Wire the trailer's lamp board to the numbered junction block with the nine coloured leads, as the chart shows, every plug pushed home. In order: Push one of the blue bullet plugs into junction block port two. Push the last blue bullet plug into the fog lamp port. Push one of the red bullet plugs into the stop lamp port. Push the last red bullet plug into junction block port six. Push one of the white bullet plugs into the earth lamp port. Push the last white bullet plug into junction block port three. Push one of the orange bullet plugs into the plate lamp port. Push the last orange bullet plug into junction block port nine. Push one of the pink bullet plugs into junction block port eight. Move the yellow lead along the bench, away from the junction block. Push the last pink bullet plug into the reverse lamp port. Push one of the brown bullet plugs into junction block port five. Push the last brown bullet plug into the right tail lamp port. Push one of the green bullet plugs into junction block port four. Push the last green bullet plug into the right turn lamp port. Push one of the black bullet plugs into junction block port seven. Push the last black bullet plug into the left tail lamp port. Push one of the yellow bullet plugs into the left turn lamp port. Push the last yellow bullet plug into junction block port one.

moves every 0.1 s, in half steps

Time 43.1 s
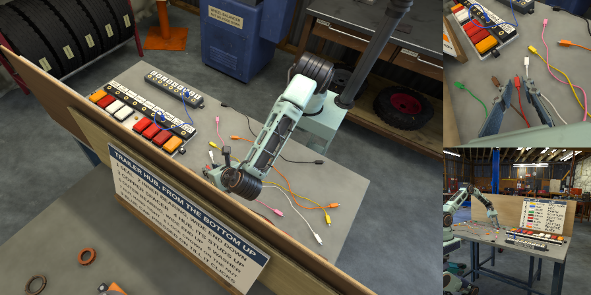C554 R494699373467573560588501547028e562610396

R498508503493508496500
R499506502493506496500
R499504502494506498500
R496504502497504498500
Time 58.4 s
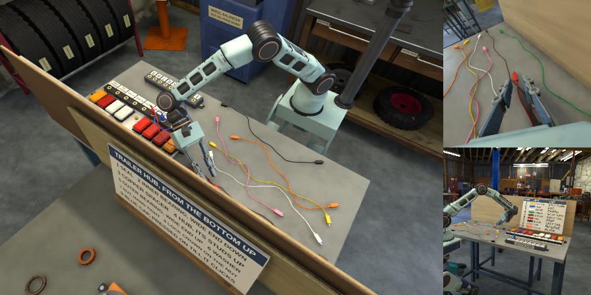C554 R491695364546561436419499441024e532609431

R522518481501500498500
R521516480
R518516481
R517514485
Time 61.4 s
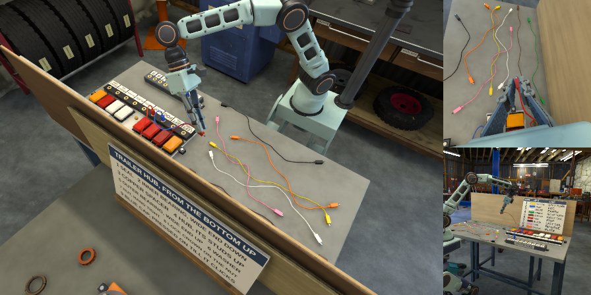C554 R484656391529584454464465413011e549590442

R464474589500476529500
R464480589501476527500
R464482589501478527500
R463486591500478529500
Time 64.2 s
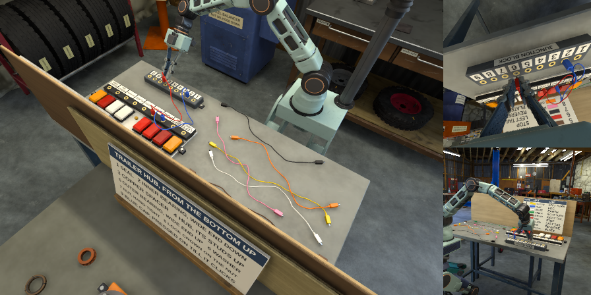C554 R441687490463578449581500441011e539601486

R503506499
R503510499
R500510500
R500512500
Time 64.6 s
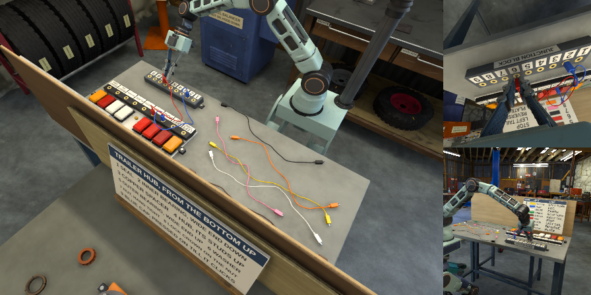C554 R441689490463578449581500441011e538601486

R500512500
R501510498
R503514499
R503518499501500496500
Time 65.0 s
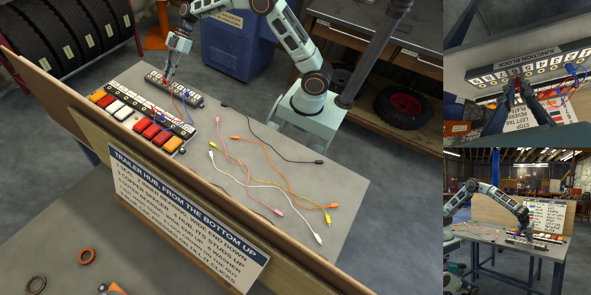C554 R442690490463577449581500441011e538602487

R503520499
R504524501503500495500
R506528499503500495500
R507532500503500492500
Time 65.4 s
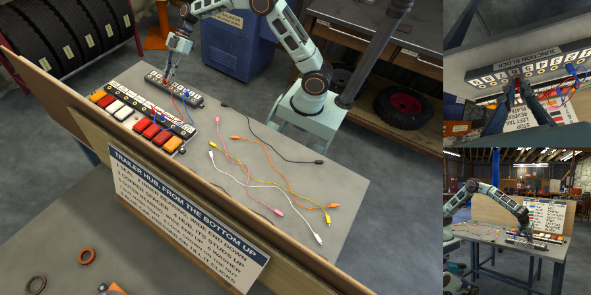C554 R442691490462577449581500441011e538602487

R507536500504498491500
R508540498
R508544498505500489500
R508546498
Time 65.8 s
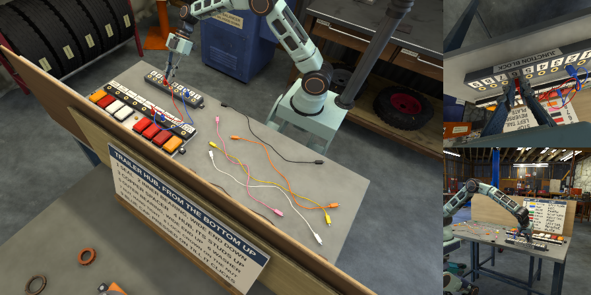C554 R442692490463578449581500441011e538602487

R511546498505498489500
R497504501500500500500
hold
hold
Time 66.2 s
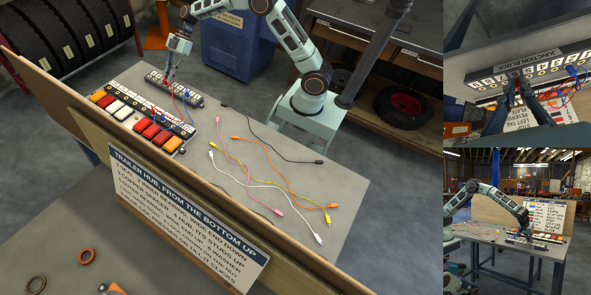C554 R442692490463577449581499441011e538602488

hold
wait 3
R497500501
R497496501
R497494501
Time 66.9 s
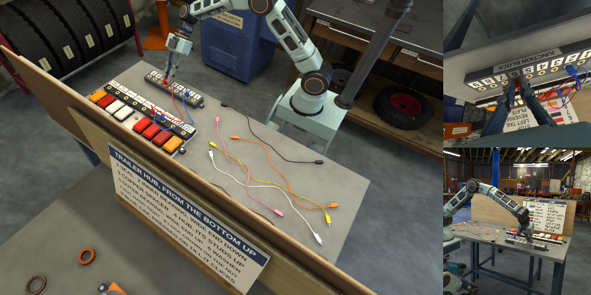C554 R442692490463578449581499441011e538602487

hold
hold
R500500500500500500500
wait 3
R500500500500500500510
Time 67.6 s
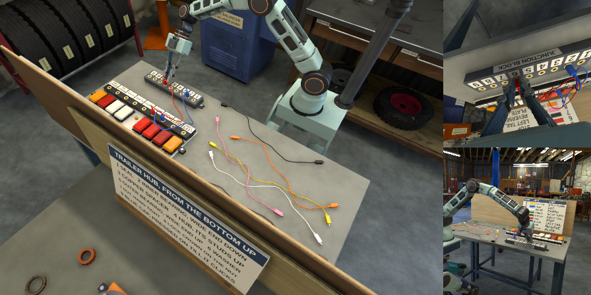C554 R442692490464578449581499441011e538602487

hold
hold
hold
hold
hold
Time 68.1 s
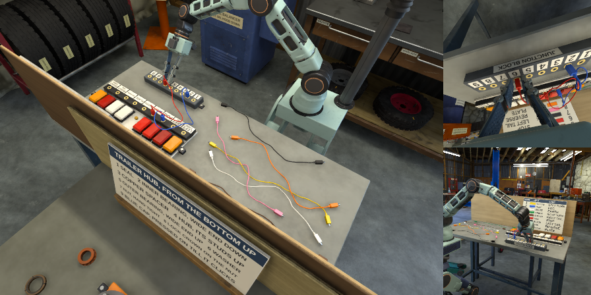C554 R442692490464578449581499441022e538602487

R504476508499500502506
R507450514
R513428521507498500500
R517418521516494498500
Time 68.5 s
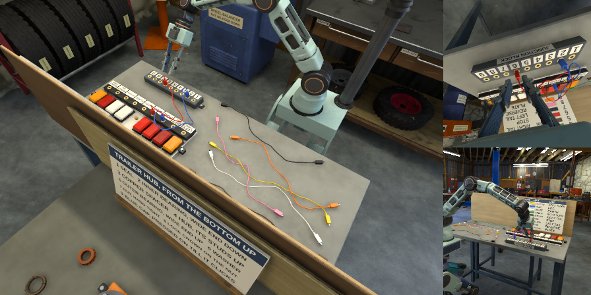C554 R444680493464580451581501442028e541599486

R523406513522490496500
R528404502528486495500
R533412476531486494500
R538424451533486494500
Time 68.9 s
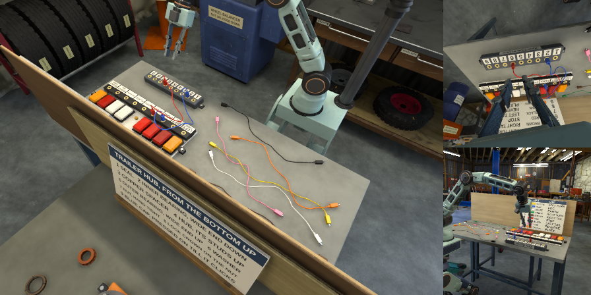C554 R451660491471590467587510451028e548591478

R541444429532486492500
R539460418531486494500
R537470409531484494500
R536478404531484494500
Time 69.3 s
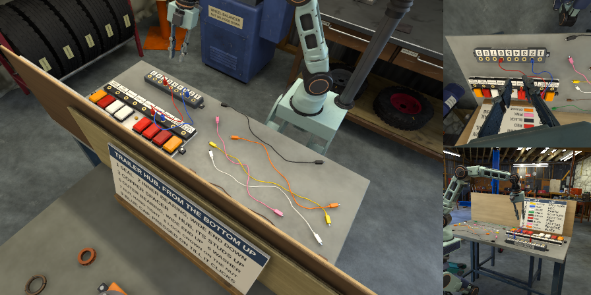C554 R459652472477596486592517464028e559582464

R537488402531486494500
R537494406531486494500
R536500404531486494500
R537508402531486494500
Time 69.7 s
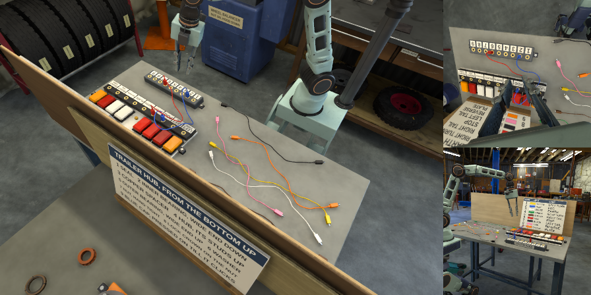C554 R467651451481598508596520479028e567579455

R538516405528486495500
R536520404528486495500
R536528408531486494500
R537534406531486494500
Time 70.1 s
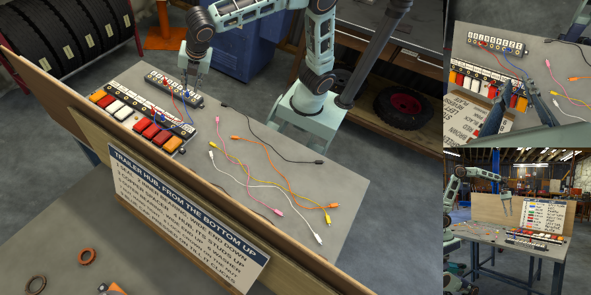C554 R476656430483594528598520494028e568579446

R536540408531486494500
R534542414531486494500
R533546416529486496500
R533548416528488495500
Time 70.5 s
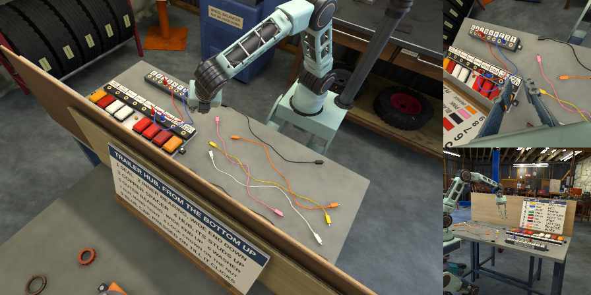C554 R483666411482586548598516508028e563584433

R534552417528488495500
R532556420529486496500
R534562424531486494500
R532566428531486494500
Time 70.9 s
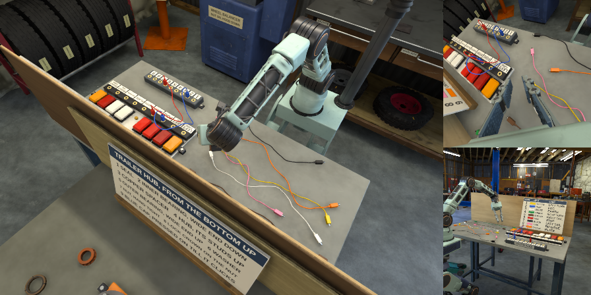C554 R491678394480574565597508521028e558596415

R530568438528486495500
R526564450524488497500
R520556463518492498500
R513542473511494498500
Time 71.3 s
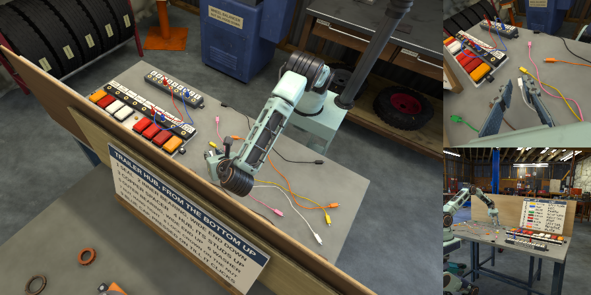C554 R496692383476562575596501529028e556610399

R506522487506496499500
hold
R500500500
hold
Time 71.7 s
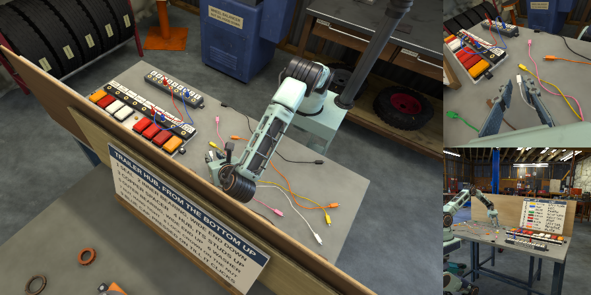C554 R496693382476561575595501530028e556613397

R500500500498500499494
R499508509498502499500
R495518518500506500500
R493522522500506500500
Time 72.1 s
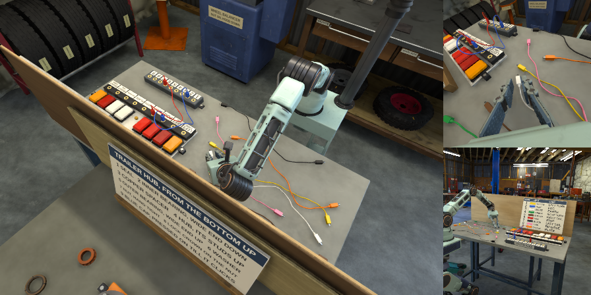C554 R496696385478561576596500528022e555614397

R494522520498506499500
R497518519498506499500
R497514515
R498510511500502500500
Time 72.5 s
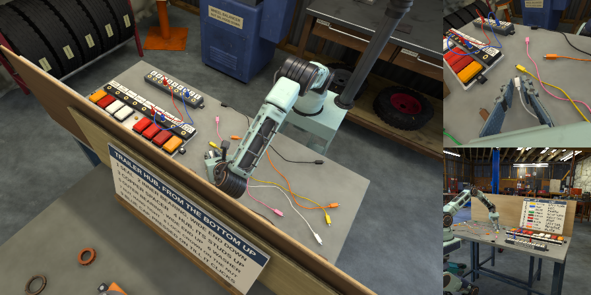C554 R495699389481562576597500525022e554614398

R497508508500504500500
R498506506
hold
hold
hold
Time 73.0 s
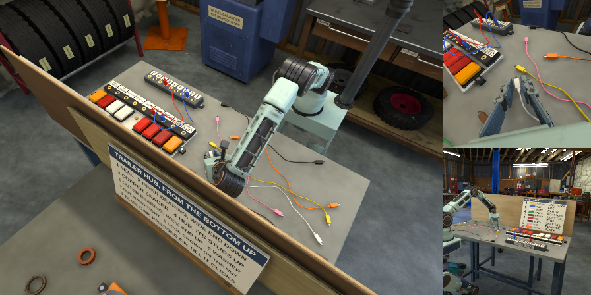C554 R495700390482562576597500523022e553615398

R500500500500500500478
hold
hold
hold
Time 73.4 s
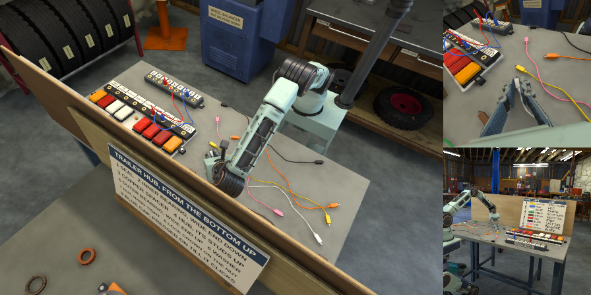C554 R495700390482562576597500523012e553614398

hold
hold
hold
hold
R496478502497500501500
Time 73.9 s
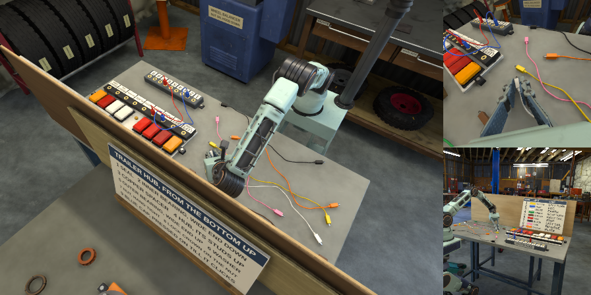C554 R495700390482562576597500523011e553614398

R491454506492502502500
R488434511482508502500
R487424513475512505500
R483414518471514507500
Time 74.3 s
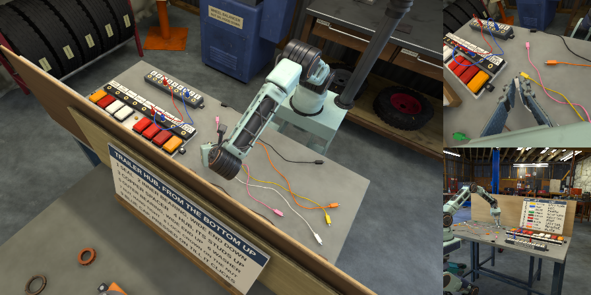C554 R492687392484571569598505518011e555604406

R481408521469514506500
R473408525468514505500
R467412531467514506500
R459420540467514506500
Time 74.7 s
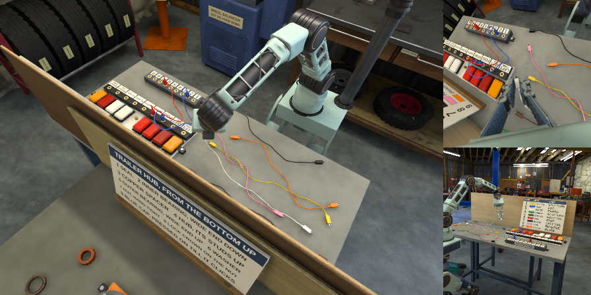C554 R487667397487585551599512505011e558592421

R453430545467514506500
R444444551469514506500
R438452557468514508500
R434464562468514508500
